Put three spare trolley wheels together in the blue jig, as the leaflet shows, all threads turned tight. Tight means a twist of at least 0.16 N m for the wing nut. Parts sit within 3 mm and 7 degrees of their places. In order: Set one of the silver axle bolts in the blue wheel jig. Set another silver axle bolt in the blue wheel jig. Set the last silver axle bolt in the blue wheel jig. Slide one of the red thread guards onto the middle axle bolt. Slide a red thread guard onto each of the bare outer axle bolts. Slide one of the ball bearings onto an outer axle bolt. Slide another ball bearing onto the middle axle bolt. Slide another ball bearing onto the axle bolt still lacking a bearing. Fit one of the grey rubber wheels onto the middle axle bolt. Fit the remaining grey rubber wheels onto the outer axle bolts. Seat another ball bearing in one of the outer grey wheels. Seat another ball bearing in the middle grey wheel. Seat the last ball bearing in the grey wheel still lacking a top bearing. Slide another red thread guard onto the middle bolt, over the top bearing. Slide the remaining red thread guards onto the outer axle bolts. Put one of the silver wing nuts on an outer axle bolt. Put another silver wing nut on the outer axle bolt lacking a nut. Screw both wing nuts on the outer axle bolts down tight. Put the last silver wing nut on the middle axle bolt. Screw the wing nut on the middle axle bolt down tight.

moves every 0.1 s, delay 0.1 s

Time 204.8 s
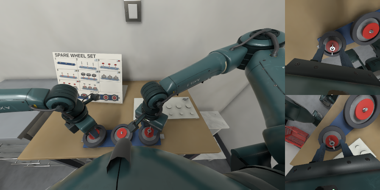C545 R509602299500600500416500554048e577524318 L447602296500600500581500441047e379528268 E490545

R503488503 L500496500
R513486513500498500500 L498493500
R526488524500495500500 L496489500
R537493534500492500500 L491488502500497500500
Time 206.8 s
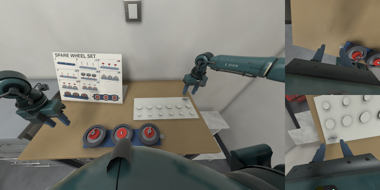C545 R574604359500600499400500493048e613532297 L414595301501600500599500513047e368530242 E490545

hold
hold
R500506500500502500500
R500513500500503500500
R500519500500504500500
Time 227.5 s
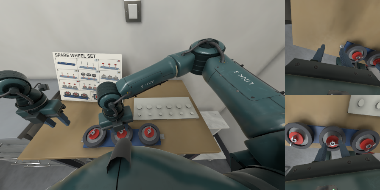C545 R478601298500600500597500526038e547530322 L414595301500600500599500512047e368530242 E490545

R500500500500560500500
R500500500500559500500
R500500500499559500500
R500500501499559500500e499495499
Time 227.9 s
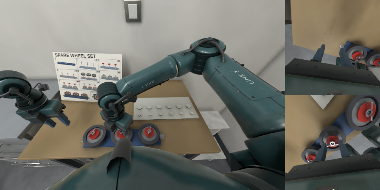C545 R478601298500600500582500442038e547529322 L414595301500600500599500512047e368530242 E490545

R499500500500559499500
R499500500500560499500
R500500500500559500500
R500500500500559500500
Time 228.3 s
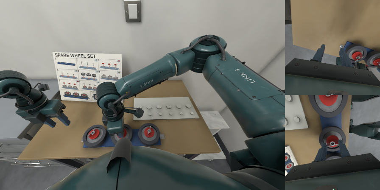C545 R478601298501600500505500400038e546528321 L414595301500600500599500512047e368530242 E490545

R500500500500559500500
R500501500500559500500
R500501501500556500500e499494499
R500500501500535500500
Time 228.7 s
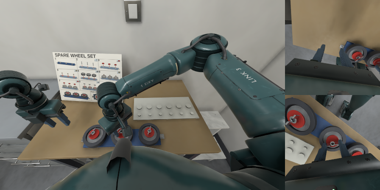C545 R478602298500600500425500433038e546527321 L414595301500600500599500512047e368530242 E490545

hold
hold
R500500500500500500500
R500500500500500500510
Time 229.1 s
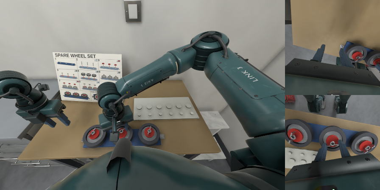C545 R478602298500600500409500459038e546525321 L414595301500600500599500512047e368530242 E490545

R500500500500500500508
hold
hold
R500500500500496500500
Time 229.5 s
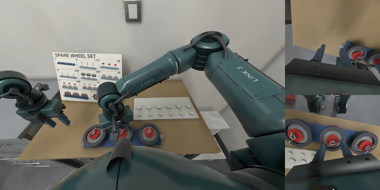C545 R478602298500600500409500459046e546526321 L414595301500600500599500512047e368530242 E490545

R500500500500475500500
R500500500500453500500
R500500500501443501500
R500500500501441501500
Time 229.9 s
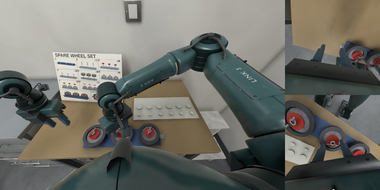C545 R478602298500600500438500422046e546527321 L414595301500600500599500512047e368530242 E490545

R500500500500441500500
R499500500500441500500
R500500500500441500500e499502500
R500500500500440500500
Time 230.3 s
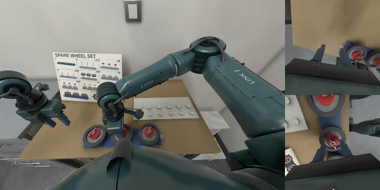C545 R477602298500600500522500402046e547529321 L414595301500600500599500512047e368530242 E490545

R500500500500440501500
R500500500500441501500
R500500500500441501500e501500500
R500500500501441500500
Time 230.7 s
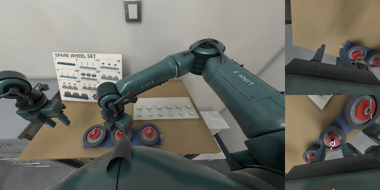C545 R478602298500600500590500457046e547530322 L414595301500600500599500512047e368530242 E490545

R500500500501441500500
R500500500500444500500
R500500501500466500500
R500500501500488500500
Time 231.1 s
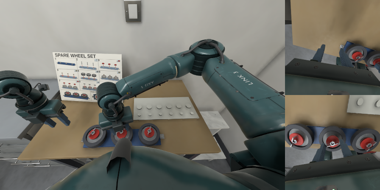C545 R478602298500600500593500537046e547530322 L414595301500600500599500512047e368530242 E490545

R500500500
hold
R500500500500500500460
R500500500500500500460
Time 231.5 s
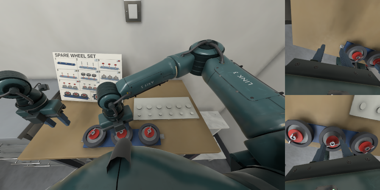C545 R478602298500600500591500541046e547531322 L414595301500600500599500512047e368530242 E490545

R500500500500500500460
hold
R500500500500505500500
R500500500500525500500
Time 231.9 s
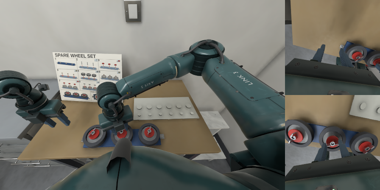C545 R478602298500600500591500540038e547531322 L414595301500600500599500512047e368530242 E490545

R500500500500547500500
R500500500500557500500e501496500
R500500500500559500500
R500500500500559500500
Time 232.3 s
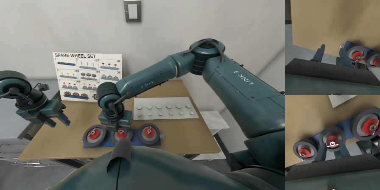C545 R478602298500600500596500473038e547530322 L414595301500600500599500512047e368530242 E490545

R499500500500560500500
R499500500500559500500e498495499
R499500500500559500500
R499501500500559500500
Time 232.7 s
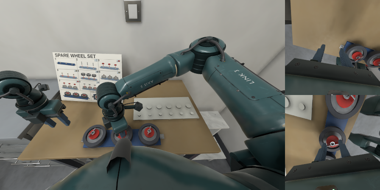C545 R478602298501600500539500408038e546529321 L414595301500600500599500512047e368530242 E490545

R500501501500560500500
R500501501500560500500
R500501501500559500500
R500501501501559500500e499494499
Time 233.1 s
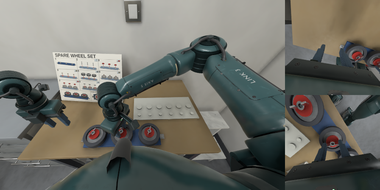C545 R478602298500600499452499412038e546528321 L414595301500600500599500512047e368530242 E490545

R500501501501556499500
R500501500500535499500
R500501500500512500500
hold
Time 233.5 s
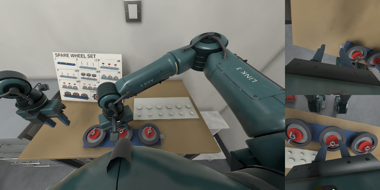C545 R478602298500600500409500459038e546526321 L414595301500600500599500512047e368530242 E490545

hold
R500501500500499500510
R500501500500499500508
R500500500
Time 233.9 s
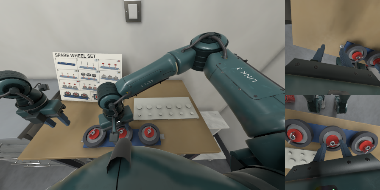C545 R478602298500600500409500459048e546526321 L414595301500600500599500512047e368530242 E490545

R500500500500500500500
R500500500500496500500
R500500500500475500500
R500500500500453500500
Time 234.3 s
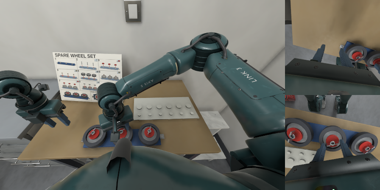C545 R478602298500600500412500452046e546526321 L414595301500600500599500512047e368530242 E490545

R500500500500443500500
R500500500500441501500
R500499500500441501500e501500500
R500499500501441501500
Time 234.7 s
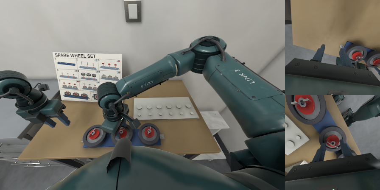C545 R478602298500600500478500402046e546528321 L414595301500600500599500512047e368530242 E490545

R500500500501441501500
R500500500500441500500
R500500500500441500500
R500500500500441500500
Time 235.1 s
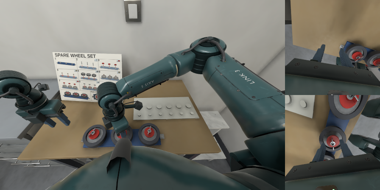C545 R478602298500600500563500422046e547529321 L414595301500600500599500512047e368530242 E490545

R500500500500441500500
R500500500501440501500e500500500
R500500500501441501500
R500500500500445500500
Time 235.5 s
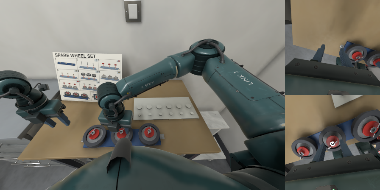C545 R478602298500600500600500501046e547530322 L414595301500600500599500512047e368530242 E490545

R500500500500466500500
R500500500500488500500
hold
hold
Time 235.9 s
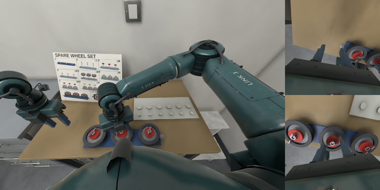C545 R478602298500600500591500541046e547531322 L414595301500600500599500512047e368530242 E490545

R500500500500500500460
R500500500500500500460
R500500500500500500460
R500500500500500500490
R500500500500504500490
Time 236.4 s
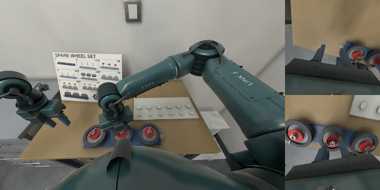C545 R478602298500600500591500541038e547531322 L414595301500600500599500512047e368530242 E490545

R500500500500525500490
R500500500500547500500
R500500500500557500500e498496499
R500500500499559500500
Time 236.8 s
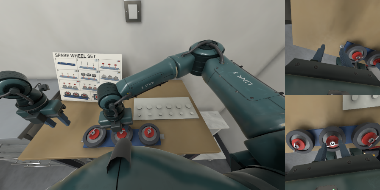C545 R478602298500600500600500506038e547531322 L414595301500600500599500512047e368530242 E490545

R500500500499559500500
R499500500500560500500
R499500500500560500500
R499500500500559500500e498495499
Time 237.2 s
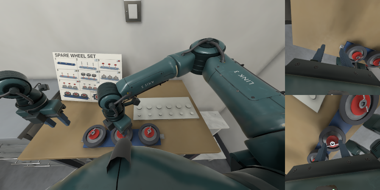C545 R478602298500600500567500425038e547530322 L414595301500600500599500512047e368530242 E490545

R500501501500559500500
R500501501500559500500
R500501501500559500500
R500501501500559500500
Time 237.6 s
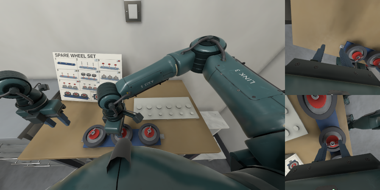C545 R478602298500600500483500401038e546528321 L414595301500600500599500512047e368530242 E490545

R500501501500559500500e499494499
R500501500500556499500
R500501500500535499500
R500501500500512500500
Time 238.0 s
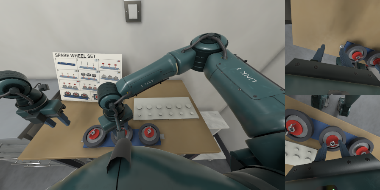C545 R478602298500600500414500450038e546526321 L414595301500600500599500512047e368530242 E490545

hold
hold
R500501500500499500510
R500501500500499500508
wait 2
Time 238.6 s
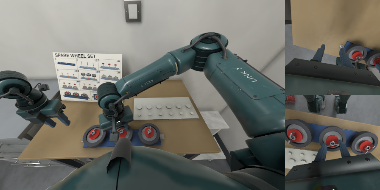C545 R478602298500600500409500459038e546526321 L414595301500600500599500512047e368530242 E490545

hold
R500500500500500500500
R500500500500488500500
R500500500500466500500
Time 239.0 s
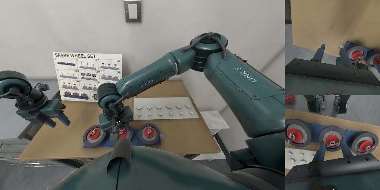C545 R478602298500600500409500459046e546526321 L414595301500600500599500512047e368530242 E490545

R500500500500452500500
R500500500501448501500
R500500500500447501500
R500499500500446500500
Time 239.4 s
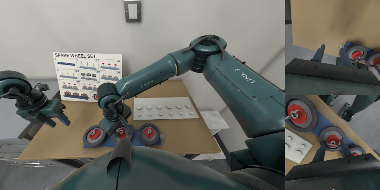C545 R478602298500600500450500413046e546528321 L414595301500600500599500512047e368530242 E490545

R500499500500447500500
R500500500500447501500e501500500
R500500500500447501500
R500500500501447500500
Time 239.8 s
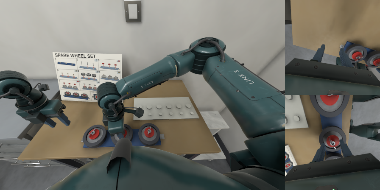C545 R478602298500600500529500404046e547529321 L414595301500600500599500512047e368530242 E490545

R500500500501447500500
R500500500500447500500
R500500500500446500500
R500500500500446501500
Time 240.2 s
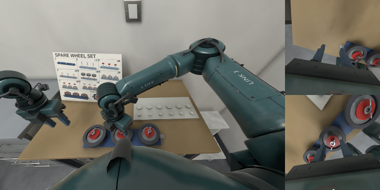C545 R478602298500600500589500454046e547530322 L414595301500600500599500512047e368530242 E490545

R500500500500447501500e501500500
R500500501500447500500
R500500500500459500500
R500500500500481500500
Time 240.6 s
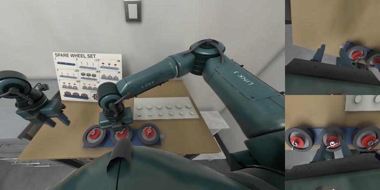C545 R478602298500600500594500533046e547530322 L414595301500600500599500512047e368530242 E490545

R500500500501495500500
hold
hold
R500500500500500500460
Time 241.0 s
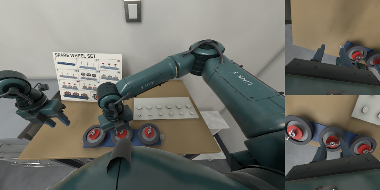C545 R478602298500600500587500549046e547531322 L414595301500600500599500512047e368530242 E490545

R500500500500500500460
R500500500500500500460
R500500500499501500490
R500500500499501500490
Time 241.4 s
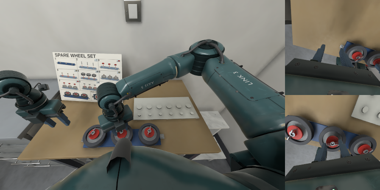C545 R478602298500600501587500549038e547531322 L414595301500600500599500512047e368530242 E490545

R500500500500500500490
R500500500500513500500
R500500500500537500500
R500500500500553500500
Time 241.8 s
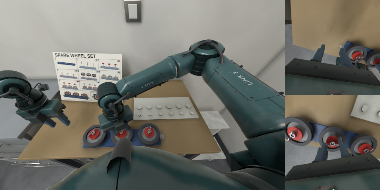C545 R478602298500600500591500542038e547531322 L414595301500600500599500512047e368530242 E490545

R500500500500559500500
R500500500500559500500e498494499
R499500500499559500500
R499500500499559500500
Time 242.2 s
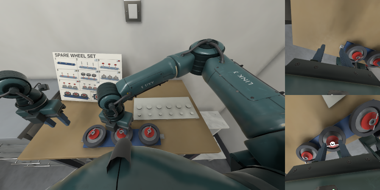C545 R478602298500600500592500460038e547530322 L414595301500600500599500512047e368530242 E490545

R499500500500559500500
R499500500500559500500
R500500500500559500500
R500501501500560500500
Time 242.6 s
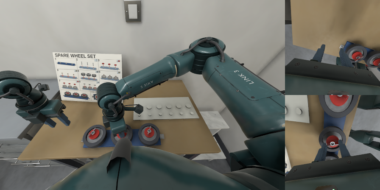C545 R478602298500600499526499403038e546529322 L414595301500600500599500512047e368530242 E490545

R500501501500560500500e499494499
R500501501500559499500
R500501500500559499500
R500501500501546499500
